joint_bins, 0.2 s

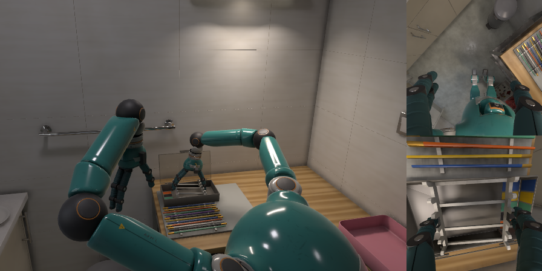R joints 124 89 -102 81 113 -72 -30, 581 -422 64, 11 11 -99, 71 69 16, 126, tips 0 -75 146, 12 75 146, -12 75 146. L joints 146 62 -66 95 -56 115 -15, 422 123 339, 0 0 -100, 0 -100 0, 126, tips 0 75 145, 12 -74 147, -12 -74 147. Torso joints 355. Base. Camera -146 742 806, 46 -82 -33, -87 -50 2

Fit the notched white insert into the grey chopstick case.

128 125 127 128 123 126 132 239 128 128 128 128 128 128 128 128 128 128 128 128 128 128 128 128 255 128 128 128 128 128 128 128 128 128 128 128 128 128
